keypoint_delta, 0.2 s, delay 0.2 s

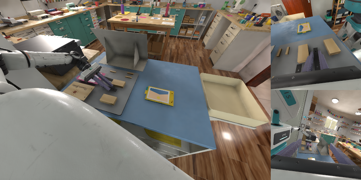R 386 21 92, -82 7 57, 55 -16 82, 128. L -169 440 399, 72 61 -32, -41 0 -91, 21. Base. Head 34 50. Camera 471, 0 76 65, 100 0 0

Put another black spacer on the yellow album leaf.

R500500500 L537459505506508527494509519 B500500500 E500500
